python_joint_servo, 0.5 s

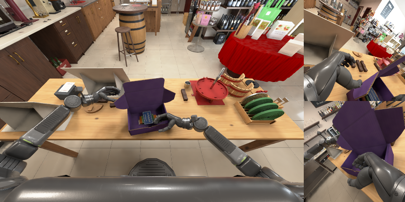R joints 5 39 -33 107 105 -41 2, 314 -34 923, -40 86 -32, 91 42 0, 45, tips 15 17 124, 21 77 126, 4 77 126, -12 77 121, -28 79 109. L joints 16 55 -26 97 111 -31 15, 485 217 992, 5 -91 -40, -100 -5 0, 59, tips 15 -10 124, 21 -84 125, 4 -84 125, -13 -84 122, -27 -87 109. Torso joints 378. Base. Head 0 52. Camera 67 2 1464, 62 0 -78, 0 -100 0
right.servo_j([0.083, 0.679, -0.583, 1.864, 1.826, -0.721, 0.037])
right.gripper.move(0.045)
right.move_thumb(0.015, 0.017, 0.124)
right.move_index(0.021, 0.077, 0.126)
right.move_middle(0.004, 0.077, 0.126)
right.move_ring(-0.012, 0.077, 0.121)
right.move_little(-0.028, 0.079, 0.109)
left.servo_j([0.282, 0.955, -0.454, 1.696, 1.932, -0.549, 0.266])
left.gripper.move(0.059)
left.move_thumb(0.015, -0.010, 0.124)
left.move_index(0.021, -0.084, 0.125)
left.move_middle(0.004, -0.084, 0.125)
left.move_ring(-0.013, -0.084, 0.122)
left.move_little(-0.027, -0.087, 0.109)
torso.move(0.378)
base.move(0.000, 0.000, 0.000)
head.move(0.000, 0.900)

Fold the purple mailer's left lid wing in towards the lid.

right.servo_j([0.068, 0.654, -0.579, 1.814, 1.845, -0.733, -0.028])
right.move_thumb(0.015, 0.016, 0.124)
right.move_ring(-0.013, 0.078, 0.122)
right.move_little(-0.028, 0.079, 0.110)
left.servo_j([0.218, 0.998, -0.478, 1.813, 1.873, -0.451, 0.341])
